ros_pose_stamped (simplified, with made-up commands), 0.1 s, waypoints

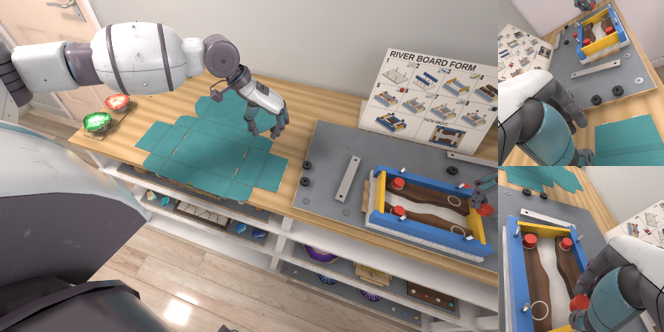R 647 -305 135, 1 -1 -100, 45 89 0, 19, tips 21 38 153, 30 79 155, 5 77 154. L 561 279 146, 0 0 -100, -50 86 0, 33, tips 21 -32 153, 30 -85 155, 6 -84 154. Base. Camera 108 40 675, 49 32 -81, 55 -84 0
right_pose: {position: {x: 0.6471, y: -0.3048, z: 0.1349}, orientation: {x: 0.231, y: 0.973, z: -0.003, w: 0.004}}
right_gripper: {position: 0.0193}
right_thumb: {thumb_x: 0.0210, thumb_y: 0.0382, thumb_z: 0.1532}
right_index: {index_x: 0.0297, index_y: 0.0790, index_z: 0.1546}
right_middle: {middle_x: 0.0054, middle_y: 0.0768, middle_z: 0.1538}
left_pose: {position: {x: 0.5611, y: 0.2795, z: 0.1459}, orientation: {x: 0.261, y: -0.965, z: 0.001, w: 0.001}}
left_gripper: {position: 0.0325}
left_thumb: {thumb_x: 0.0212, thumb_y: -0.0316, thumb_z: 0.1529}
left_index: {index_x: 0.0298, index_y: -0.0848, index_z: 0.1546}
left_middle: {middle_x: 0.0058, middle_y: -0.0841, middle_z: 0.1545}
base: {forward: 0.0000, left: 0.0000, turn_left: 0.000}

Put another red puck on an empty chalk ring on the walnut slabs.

right_pose: {position: {x: 0.6122, y: -0.2960, z: 0.1346}, orientation: {x: 0.093, y: 0.996, z: -0.002, w: 0.003}}
right_gripper: {position: 0.0055}
right_thumb: {thumb_x: 0.0230, thumb_y: 0.0541, thumb_z: 0.1490}
right_index: {index_x: 0.0297, index_y: 0.0674, index_z: 0.1507}
right_middle: {middle_x: 0.0057, middle_y: 0.0724, middle_z: 0.1521}
left_pose: {position: {x: 0.5615, y: 0.2795, z: 0.1453}, orientation: {x: 0.261, y: -0.965, z: 0.001, w: 0.001}}
left_gripper: {position: 0.0333}
left_thumb: {thumb_x: 0.0214, thumb_y: -0.0310, thumb_z: 0.1528}
left_index: {index_x: 0.0298, index_y: -0.0849, index_z: 0.1546}
left_middle: {middle_x: 0.0058, middle_y: -0.0837, middle_z: 0.1545}
base: {forward: -0.0003, left: 0.0001, turn_left: 0.000}
